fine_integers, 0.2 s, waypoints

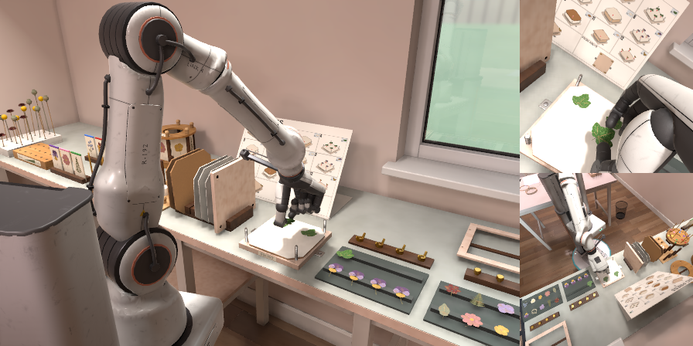R 513 -179 89, -6 14 -99, 95 -28 -10, 14, tips 24 41 155, 25 90 156, 9 62 99, -14 58 89, -30 57 80. Base. Camera -460 -382 664, 88 25 -39, 27 -96 -2
51257,-17907,8927,-24073,-17842,-500,1421,2367,4055,15460,2456,9044,15635,913,6170,9911,-1413,5811,8871,-3010,5675,7973,0,0,0

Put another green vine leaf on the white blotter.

51579,-16272,8761,-22820,-19916,-730,1335,2395,4080,15375,2458,8958,15634,909,6171,9902,-1428,5832,8861,-2953,5674,7952,2,-4,0
